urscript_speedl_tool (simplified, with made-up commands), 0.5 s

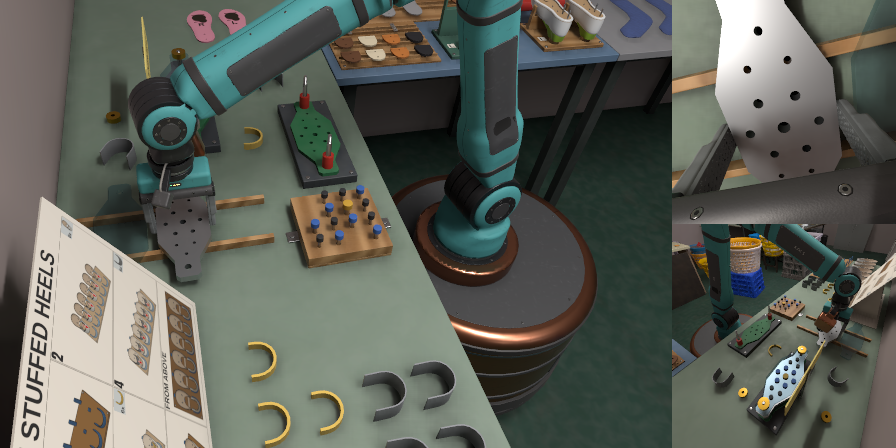R -216 722 680, 0 100 0, -97 0 -26, 88. Camera 1512, 5 72 69, 100 -7 0

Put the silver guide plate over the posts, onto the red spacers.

speedl(in_tool([-0.039, -0.055, -0.189, 0.00, 0.00, 0.00]), a=5)
rq_move(75)
